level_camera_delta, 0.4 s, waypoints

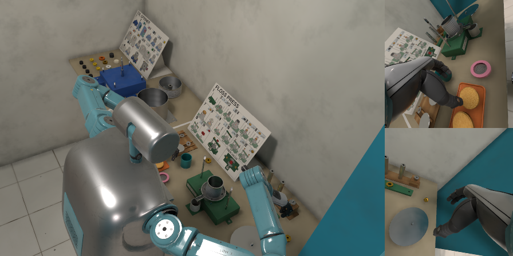R 366 986 658, 0 100 -2, 100 0 5, 80, tips 15 -1 124, 24 94 125, 7 94 125. L -17 1187 1074, 0 100 0, -98 0 18, 70, tips 15 -4 124, 24 -89 125, 6 -89 125. Base. Camera 1264, 7 68 73, 100 -10 0

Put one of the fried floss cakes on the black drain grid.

R500500500500500500500t500500500i500500500m500500500 L472517502500503500501t500500500i500500500m500500500
